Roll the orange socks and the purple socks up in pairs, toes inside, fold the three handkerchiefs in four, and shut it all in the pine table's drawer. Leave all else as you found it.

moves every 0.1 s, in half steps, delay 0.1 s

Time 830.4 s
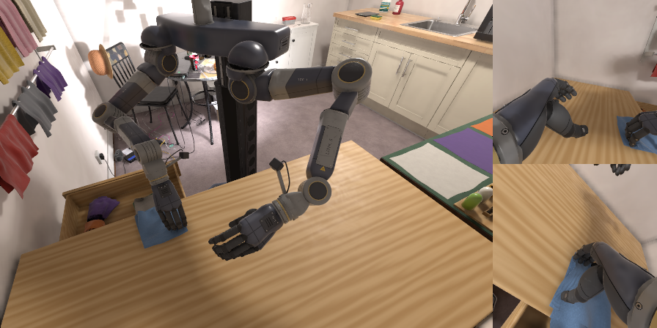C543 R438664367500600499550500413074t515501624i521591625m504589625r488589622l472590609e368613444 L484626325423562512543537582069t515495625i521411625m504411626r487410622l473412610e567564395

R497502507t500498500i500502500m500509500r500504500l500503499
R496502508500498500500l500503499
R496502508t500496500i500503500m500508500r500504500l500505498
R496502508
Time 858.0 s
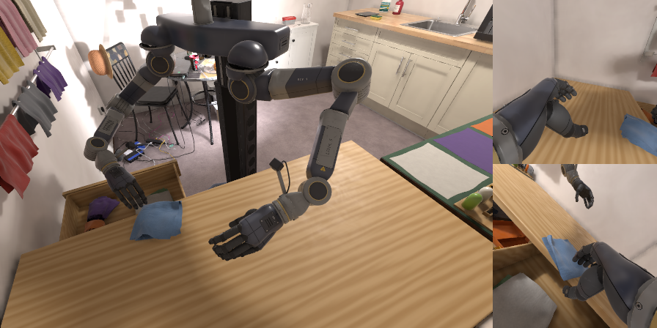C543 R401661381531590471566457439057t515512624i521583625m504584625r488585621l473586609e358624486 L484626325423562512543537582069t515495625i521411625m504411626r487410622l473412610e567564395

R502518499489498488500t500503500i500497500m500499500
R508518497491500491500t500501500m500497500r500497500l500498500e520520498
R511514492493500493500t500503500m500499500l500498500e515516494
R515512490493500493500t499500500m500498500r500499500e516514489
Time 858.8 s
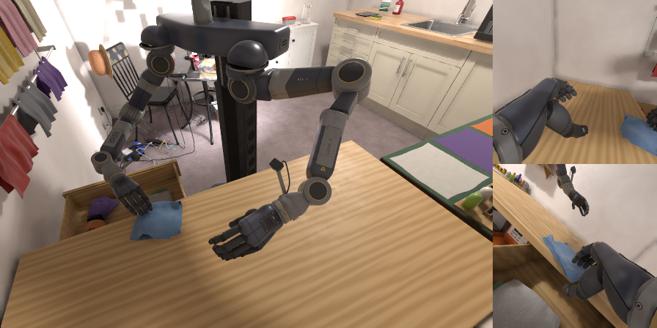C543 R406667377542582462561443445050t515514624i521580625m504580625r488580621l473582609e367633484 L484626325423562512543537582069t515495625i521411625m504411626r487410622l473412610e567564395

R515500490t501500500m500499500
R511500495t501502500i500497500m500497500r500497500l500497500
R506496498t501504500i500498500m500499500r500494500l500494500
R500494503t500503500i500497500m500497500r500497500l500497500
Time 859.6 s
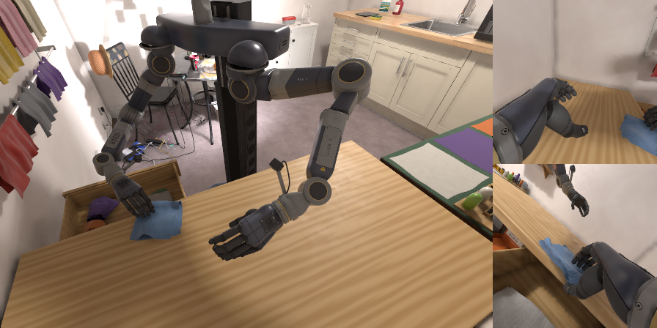C543 R409666374542582462561443445043t515518624i521576625m504576625r488574622l473575609e367633482 L484626325423562512543537582069t515495625i521411625m504411626r487410622l473412610e567564395

R495488506t500503500i500495500m500495500
R496492505i500499500m500499500r500496500l500496500
R496496505t500507499i500496500m500499500r500496500l500496500
R496498505t500504500i500495500m500495500r500495500l500495500
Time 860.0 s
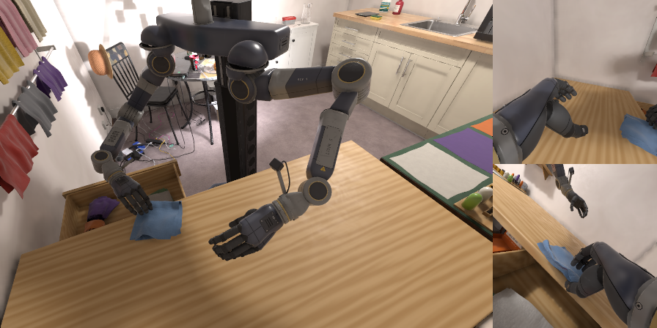C543 R408663375542582462561443445032t515523624i521570625m504571625r488570622l473572609e366632483 L484626325423562512543537582069t515495625i521411625m504411626r487410622l473412610e567564395

R496500505m500495500
R496500508t500502501i500495500m500495500r500496500l500496500
R495498506t500503500i500495500m500495500l500497500
R496498505t500504500i500495500m500495500r500495500l500495500e494496502
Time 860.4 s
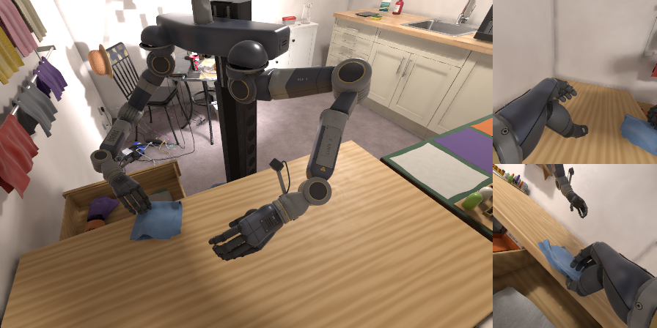C543 R407663376542582462561443445023t515527624i521565625m504566625r488564622l472567609e366632484 L484626325423562512543537582069t515495625i521411625m504411626r487410622l473412610e567564395

R496500505t499505500i500496500m500495500e494496502
R495500506i500495500m500495500r500495500l500495500
Rt500504500m500495500
R498498504t500501500i500499500m500499500r500496500l500496500
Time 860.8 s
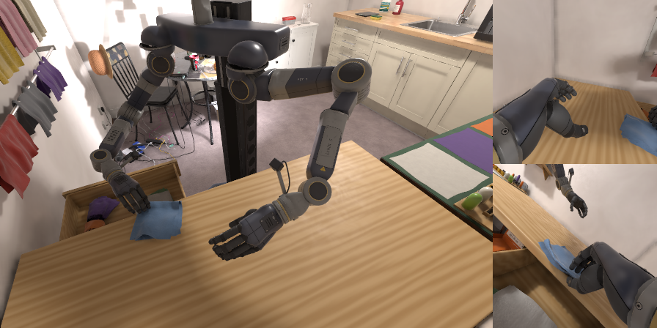C543 R406663376542582462561443445012t515532624i521560625m504560625r488559622l472561609e365632484 L484626325423562512543537582069t515495625i521411625m504411626r487410622l473412610e567564395

Rt501506498i500497499m500499499r500495500l500495500
R498498504t501510497i500495498m500498499r500495500l500495500
Rt501511497i500494498m500497499
hold
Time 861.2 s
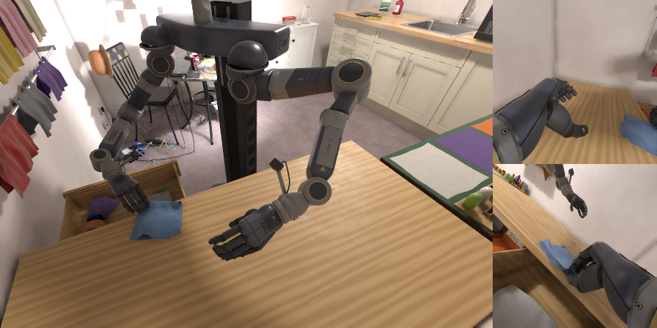C543 R406663377542582462561443445003t516538623i521555625m504557625r488554622l472556609e365632485 L484626325423562512543537582069t515495625i521411625m504411626r487410622l473412610e567564395

hold
Rt500507498m500497499
R500498503i500495499r500499500l500499500
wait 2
Rt501508497i499494498m501497499r500499500l500499500
hold
R501496502
R504486499503500505500m500497499
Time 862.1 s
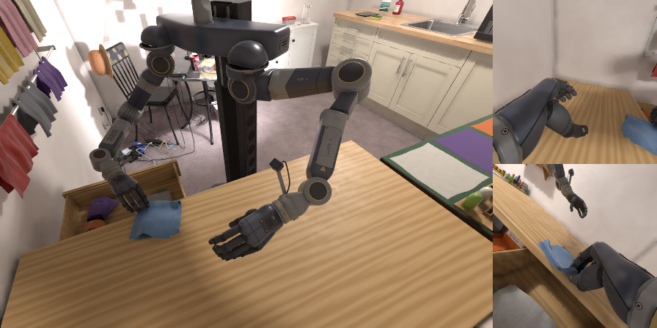C543 R406663377542582462561443445001t516540623i521555625m504556625r488551622l472553609e365632485 L484626325423562512543537582069t515495625i521411625m504411626r487410622l473412610e567564395

R508476494507500510500
R510468493510500510500
R510466493510500510500
R511464492510500510500e465452471
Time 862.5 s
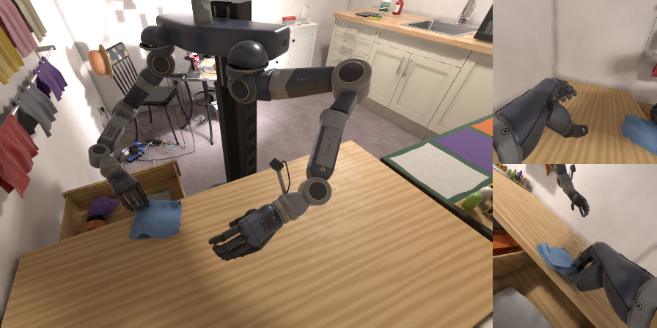C543 R407659376538586466564449443000t516540623i520555625m504556625r488551622l472553609e361627482 L484626325423562512543537582069t515495625i521411625m504411626r487410622l473412610e567564395

R511460492510500510500
R513458491508500511500
R513458491508500511500
R515456490510502510500
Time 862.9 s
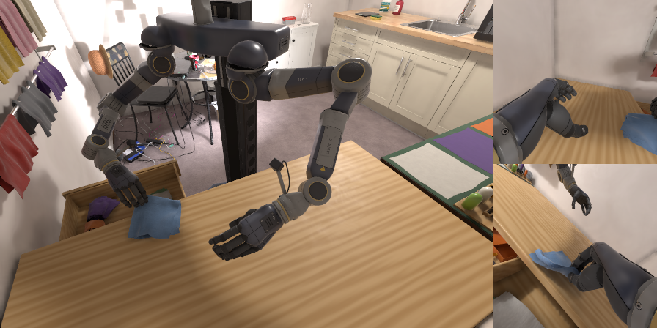C543 R410651373530591473568459439000t516540623i520555625m504556625r488551622l472553609e354616475 L484626325423562512543537582069t515495625i521411625m504411626r487410622l473412610e567564395

R516452489511502512500
R517450486511502512500e483428451
R518448485510502510500
R518446487510502510500
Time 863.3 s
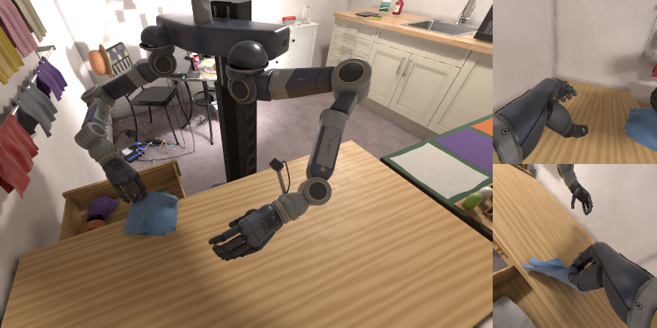C543 R413641370522596480571471436000t516540623i520555625m504556625r488551622l472553609e349602466 L484626325423562512543537582069t515495625i521411625m504411626r487410622l473412610e567564395

R516446489509502513500
R513450491509502513500
R508454494510504510500e507440465
R502458499509506509500
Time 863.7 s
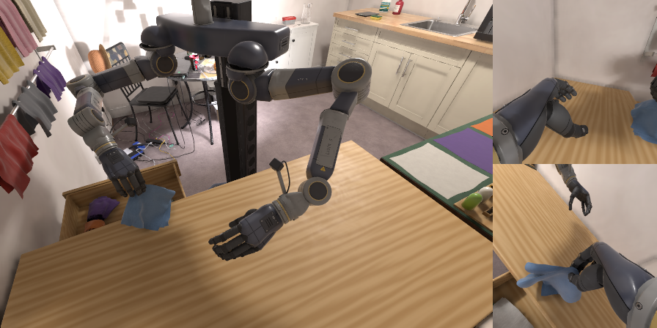C543 R416630368513598487572482433000t516540623i520555625m504556625r488551622l472553609e349589456 L484626325423562512543537582069t515495625i521411625m504411626r487410622l473412610e567564395

R501460504506506505500
R499462508505506504500
R495462511505506504500
R495466513503506505500
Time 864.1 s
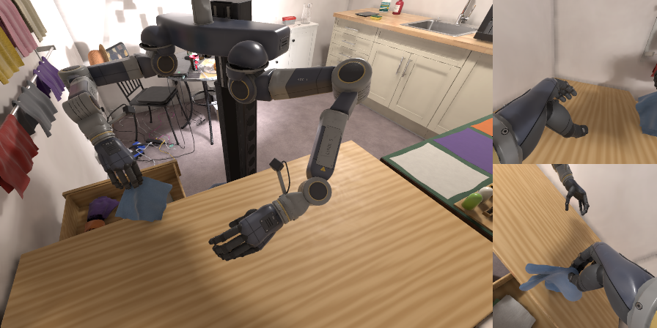C543 R416621368507599493569490429000t516540623i520555625m504556625r488551622l472553609e350579453 L484626325423562513543537582069t515495625i521411625m504411626r487410622l473412610e567564395

R496470515503506505500
R494478516506506505500e500468503
R493486517505508504500
R491494521502508503500
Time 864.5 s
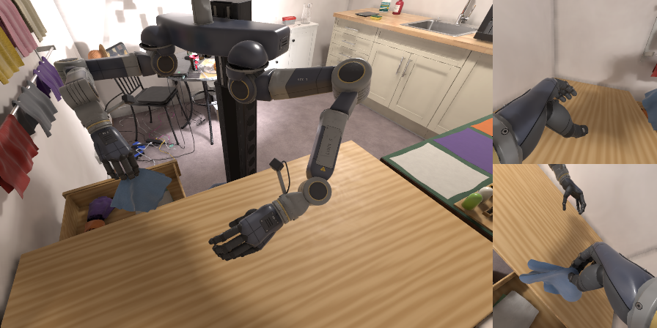C543 R415615370503600496566495425000t516540623i520555625m504556625r488551622l472553609e350572454 L484626325423562513543537582069t515495625i521411625m504411626r487410622l473412610e567564395

R487498526501506502500
R484500533501506502500
R483502539501506502500
R480502541502506499500e485494538
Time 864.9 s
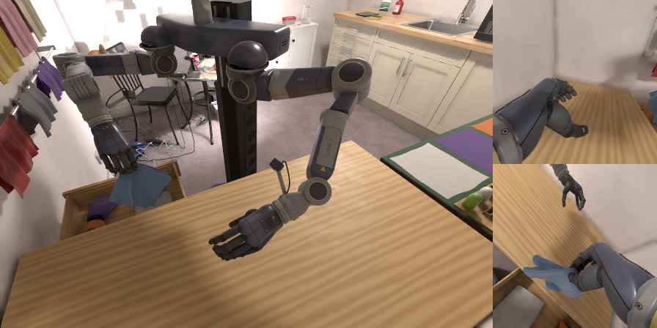C543 R412614376501600498562497422000t516540623i520555625m504556625r488551622l472553609e347570458 L484626325423562513543537582069t515495625i521411625m504411626r487410622l473412610e567564395

R480502541502508499500
R482502537501508502500
R486502532501506502500
R492502520
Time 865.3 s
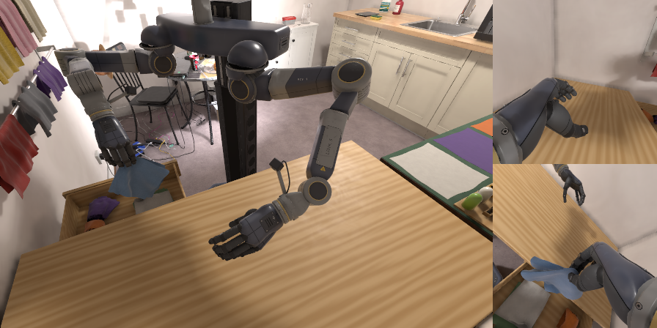C543 R408615384501600498557498418000t516540623i520555625m504556625r488551622l472553609e344568467 L484626325423562512543537582069t515495625i521411625m504411626r487410622l473412610e567564395

R496500508
hold
hold
hold
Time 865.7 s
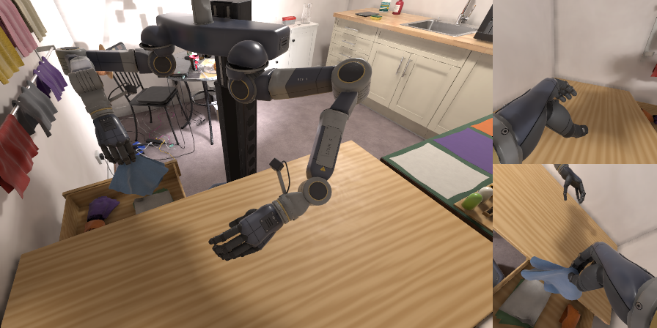C543 R407615386501600499556499417000t516540623i520555625m504556625r488551622l472553609e343568469 L484626325423562513543537582069t515495625i521411625m504411626r487410622l473412610e567564395

hold
hold
hold
hold
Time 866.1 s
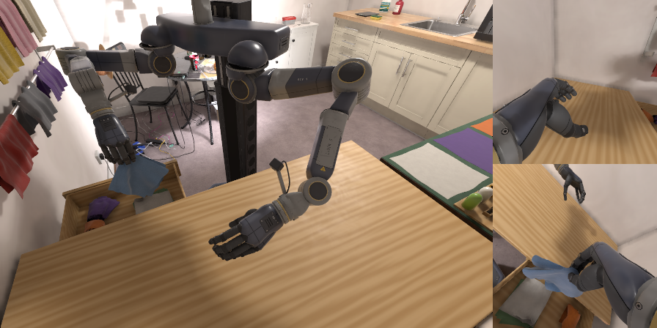C543 R407615386501600499557499418000t516540623i520555625m504556625r488551622l472553609e343568469 L484626325423562512543537582069t515495625i521411625m504411626r487410622l473412610e567564395

hold
hold
hold
hold
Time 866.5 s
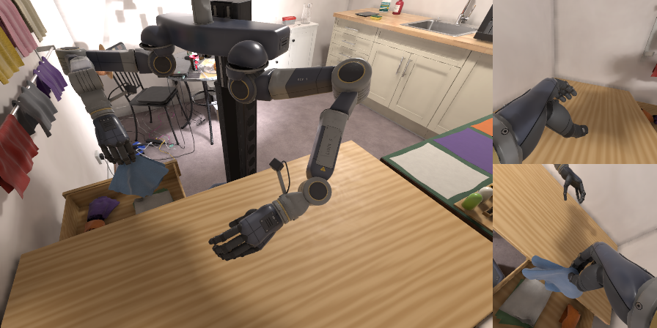C543 R407615386501600499557499418000t516540623i520555625m504556625r488551622l472553609e344568469 L484626325423562512543537582069t515495625i521411625m504411626r487410622l473412610e567564395

hold
hold
hold
hold
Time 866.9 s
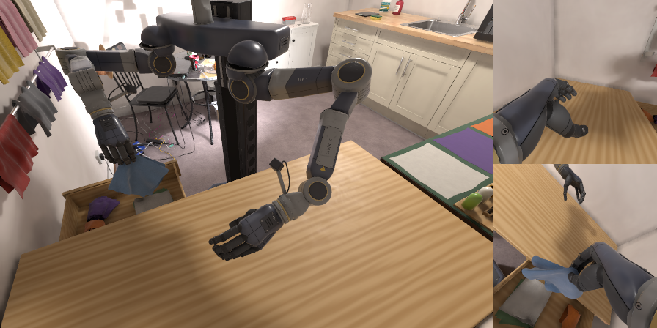C543 R407615386501600499557499418000t516540623i520555625m504556625r488551622l472553609e344568469 L484626325423562512543537582069t515495625i521411625m504411626r487410622l473412610e567564395

R499504516501512502500
R498510528504522502500
R499512537506526501500e499470520
R500512539507526503500
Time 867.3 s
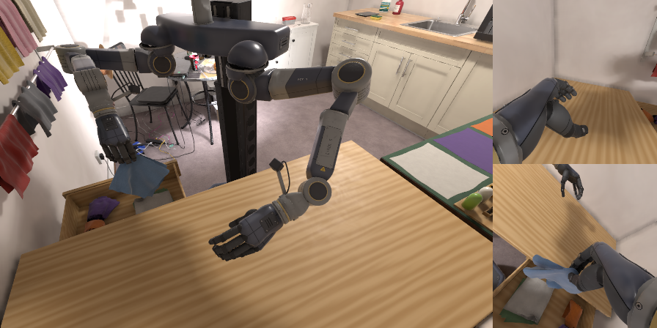C543 R407617389500600500550500413000t516540623i520555625m504556625r488551622l472553609e343566471 L484626325423562513543537582069t515495625i521411625m504411626r487410622l473412610e567564395

R499514540507526503500
R497514541507524503500
R498516543507524503500e498494514
R498516543504526502500e499512508
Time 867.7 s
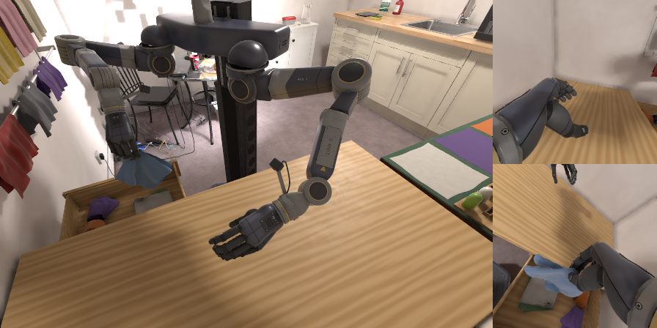C543 R407620397499600505532506405000t516540623i520555625m504556625r488551622l472553609e344560475 L484626325423562513543537582069t515495625i521411625m504411626r487410622l473412610e567564395

R499516540504526502500
R499514537507524503500
R500516534506522501500
R500516534504518499500
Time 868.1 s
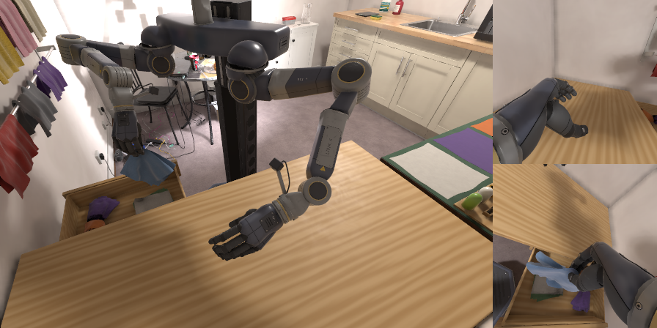C543 R407623406498600510513510401000t516540623i520555625m504556625r488551622l472553609e343560477 L484626325423562512543537582069t515495625i521411625m504411626r487410622l473412610e567564395

R500516534503518500500
R500516534503518500500
R501518533503516500500
R500518532503516500500
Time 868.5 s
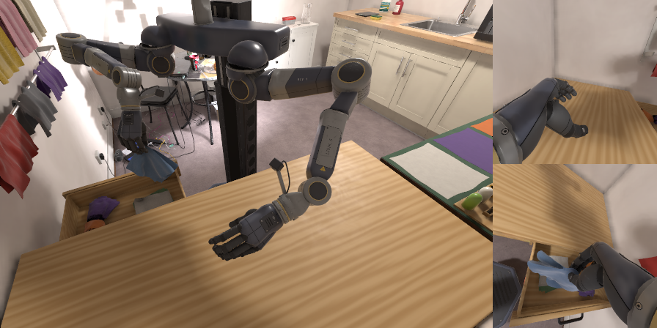C543 R407627413500599512499512401000t516540623i520555625m504556625r488551622l472553609e343560478 L484626325423562512543537582069t515495625i521411625m504411626r487410622l473412610e567564395

R500518532503516500500
R500518532503516500500
R500516532502516499500e502500499
R502516530502518499500
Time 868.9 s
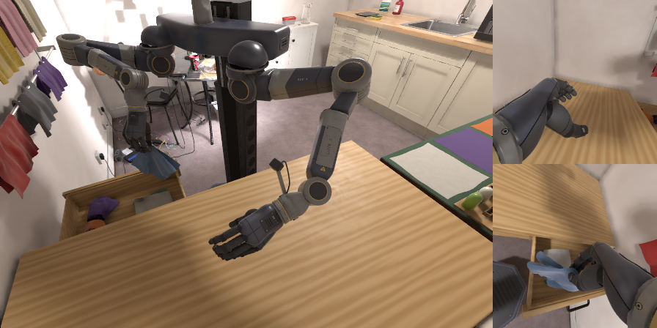C543 R407631419502599514486514402000t516540623i520555625m504556625r488551622l472553609e343561478 L484626325423562512543537582069t515495625i521411625m504411626r487410622l473412610e567564395

R501516529503518500500
R501516526504516499500
R500514524504516499500
R499512523503516500500
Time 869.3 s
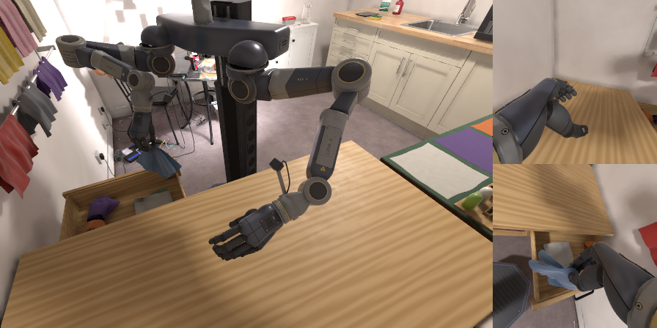C543 R408635425504599516474517405000t516540623i520555625m504556625r488551622l472553609e343562476 L484626325423562512543537582069t515495625i521411625m504411626r487410622l473412610e567564395

hold
R500502507500502500500
hold
hold
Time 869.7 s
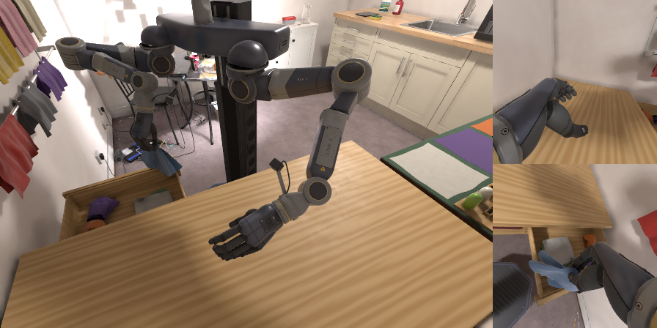C543 R408637428505598517467518407000t516540623i520555625m504556625r488551622l472553609e343564475 L484626325423562512543537582069t515495625i521411625m504411626r487410622l473412610e567564395

hold
hold
hold
hold
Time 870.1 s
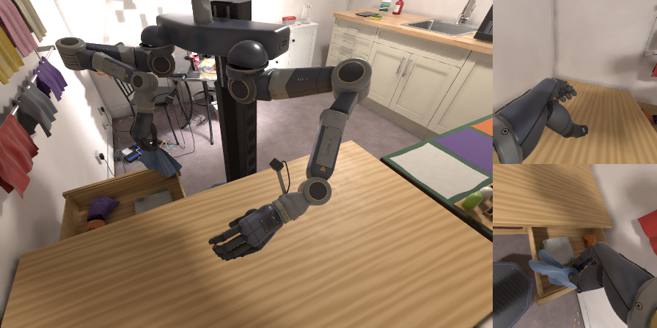C543 R408637428506598517467518407000t516540623i520555625m504556625r488551622l472553609e343564475 L484626325423562512543537582069t515495625i521411625m504411626r487410622l473412610e567564395

hold
hold
R498508494500502500500
R494516485500504500500
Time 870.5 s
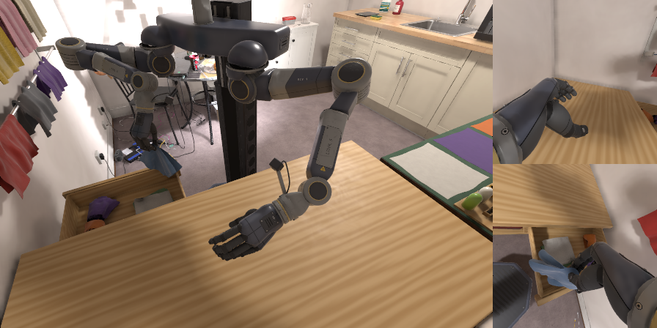C543 R408637428505598517467518407000t516540623i520555625m504556625r488551622l472553609e343564475 L484626325423562512543537582069t515495625i521411625m504411626r487410622l473412610e567564395

R492520481
R491522480498502501500
R491526480500504500500e499512488
R489526478e500512490
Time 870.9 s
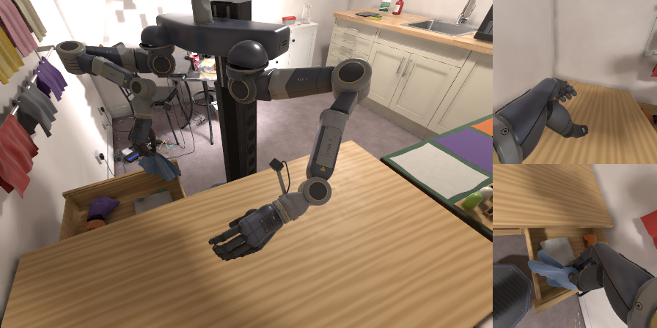C543 R406641424506598517465518408000t516540623i520555625m504556625r488551622l472553609e343567473 L484626325423562512543537582069t515495625i521411625m504411626r487410622l473412610e567564395

R488526476497502500500e503514490
R490528475494500502500e502518489
R489530474494500502500
R488532472496500501500
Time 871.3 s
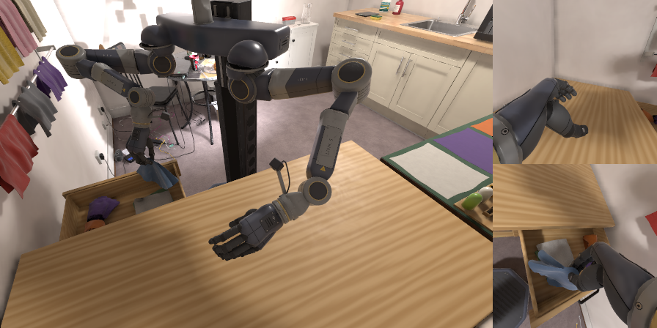C543 R404647418506599515464516408000t516540623i520555625m504556625r488551622l472553609e343570470 L484626325423562512543537582069t515495625i521411625m504411626r487410622l473412610e567564395

R487534470496500501500
R488534472495500503500
R488534472492500503500
R488534469492500503500
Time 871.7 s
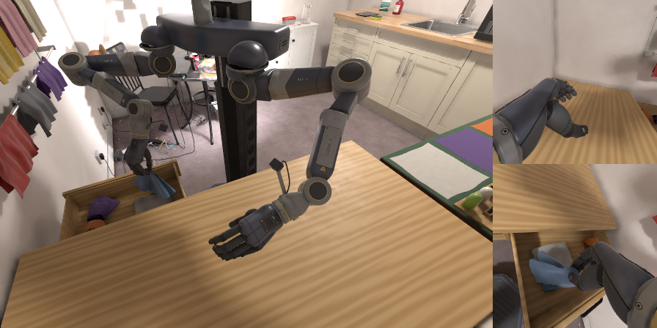C543 R401655411504599512463513408000t516540623i520555625m504556625r488551622l472553609e343576468 L484626325423562512543537582069t515495625i521411625m504411626r487410622l473412610e567564395

R487534470492500503500e507520485
R488534472492500503500e506524488
R489534471492500503500e504530492
R490534472492500503500e506530491
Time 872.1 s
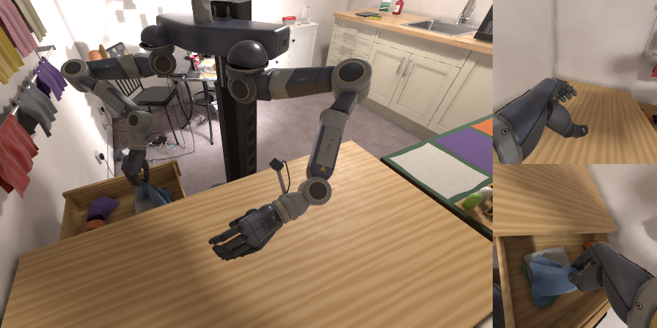C543 R398663404502600507463507407000t516540623i520555625m504556625r488551622l472553609e344581466 L484626325423562512543537582069t515495625i521411625m504411626r487410622l473412610e567564395

R489532474491500501500e507526493
R487532475491500501500
R489532474492500503500
R489532474492500503500
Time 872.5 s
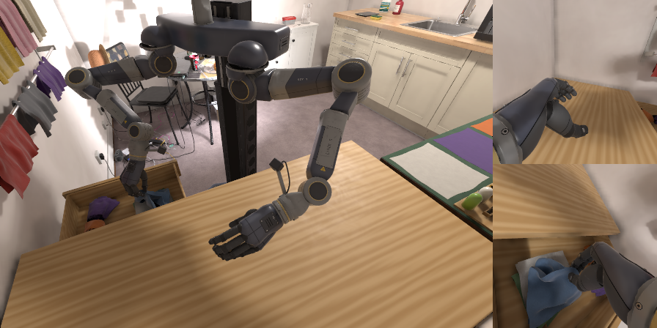C543 R395670397500600501463501407000t516540623i520555625m504556625r488551622l472553609e346588464 L484626325423562512543537582069t515495625i521411625m504411626r487410622l473412610e567564395

R489530478492500503500
R491526480492502503500
R493522483492500503500
R492520486494500502500e507516495
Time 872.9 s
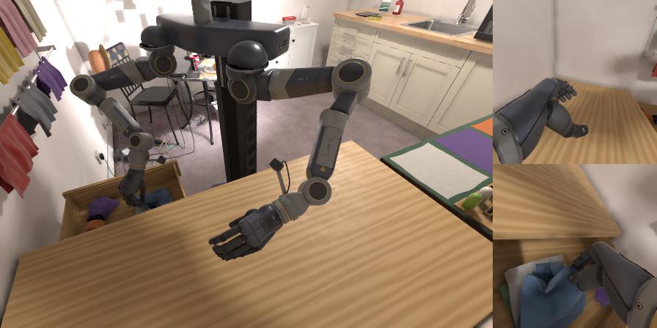C543 R393677391498600496463496407000t516540623i520555625m504556625r488551622l472553609e347594463 L484626325423562512543537582069t515495625i521411625m504411626r487410622l473412610e567564395

R494520487494500502500e507514495
R495518489494500502500e507514495
R495518489494500502500e506518498
R495516489494500502500
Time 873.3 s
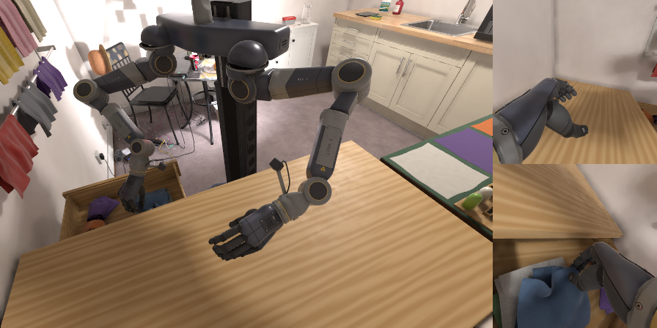C543 R392682388496600492463491407000t516540623i520555625m504556625r488551622l472553609e349598462 L484626325423562512543537582069t515495625i521411625m504411626r487410622l473412610e567564395

R496514491494500502500
R495510493494500502500
R498506497
Ri500494498
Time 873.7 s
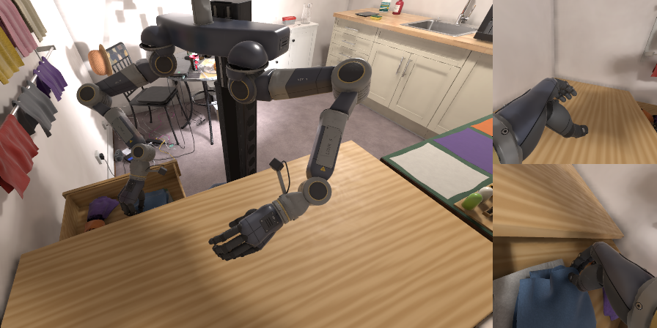C543 R391685385495599488464487408000t516540623i520555625m504556625r488551622l472553609e350601463 L484626325423562512543537582069t515495625i521411625m504411626r487410622l473412610e567564395

hold
hold
R497498500498500501500
R496498498497500502500t501507498
R496500498494500502500t500505499i500496499m500498500r500501500l500501500
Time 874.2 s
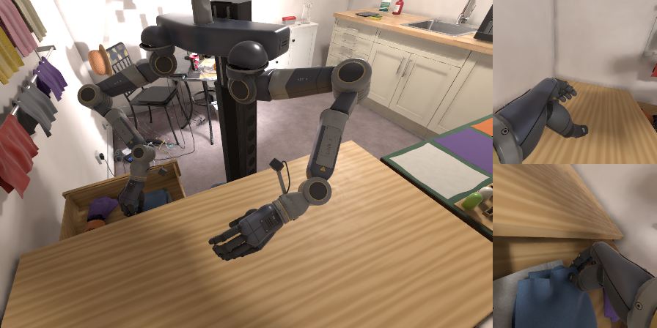C543 R390685385494599487464486408000t516540623i521555625m504556625r488551622l472553609e350602463 L484626325423562512543537582069t515495625i521411625m504411626r487410622l473412610e567564395

R496500498t500498500i500501499m500502500r500506500l500506500
R497500500496500501500t499495501i500504500m500503500r500508500l501506500
Rt499493501i500505500m500504500r500508500l500506500
R500500503497500502500t500493501i500506501m500505500r500507500l500507500
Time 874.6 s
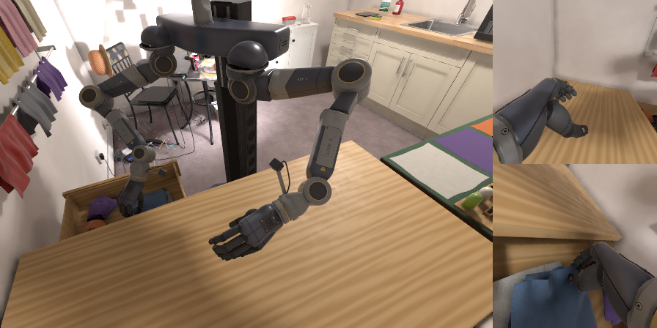C543 R389686384493598483464482408005t515537624i521557625m504558625r488557622l473558609e350603464 L484626325423562512543537582069t515495625i521411625m504411626r487410622l473412610e567564395

Rm500504500r500505500l500507500
R500498503496500501500t500495500i500504500m500504500r500505500l500507500
R498498501i500503500m500503500
R494496499497500502500t500497500i500503500m500503500r500503500l500503500
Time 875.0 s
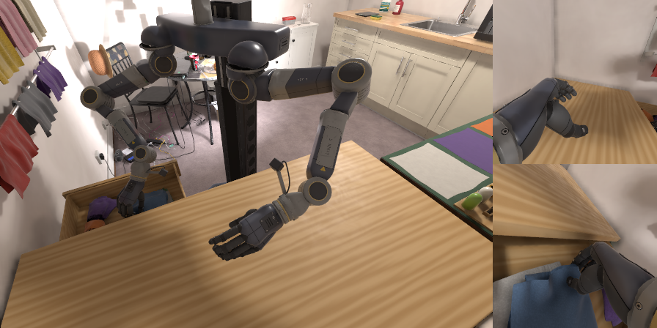C543 R389685384492598481464480409017t515530624i521563625m504563625r488564622l472566609e350605465 L484626325423562513543537582069t515495625i521411625m504411626r487410622l473412610e567564395

R491492494497500502500t500498500i500503500m500503500r500503500l500502500
R491488491496500501500t500498500
R490482492496500501500l500502500e496488498
R492474496m500501500l500501500e493480497
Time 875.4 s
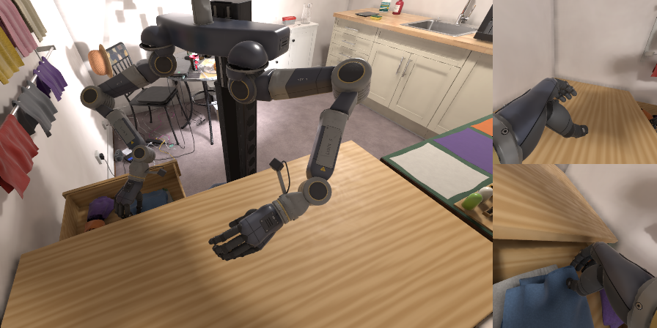C543 R388684382491597479464477409023t515528624i521566625m504566625r488567622l472568609e350604465 L484626325423562512543537582069t515495625i521411625m504411626r487410622l473412610e567564395

R494468499t500499500i500501500m500501500r500501500l500501500e493478497
R494460502e490474502
R495456506t500498500i500502500m500502500r500502500l500502500e488470504
R494458509500492500500e484460509
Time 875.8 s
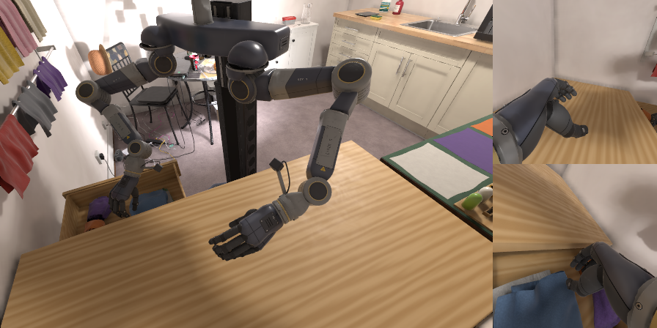C543 R386676381491597478464476410025t515527624i521567625m504567625r488568622l472569609e348600465 L484626325423562513543537582069t515495625i521411625m504411626r487410622l473412610e567564395

R493458515503484500500t500497500i500503500m500503500r500503500l500503500
R492458520504482499500m500502500r500502500
R492458523503480498500t500497500i500503500m500503500r500503500l500503500
R491458526503480498500
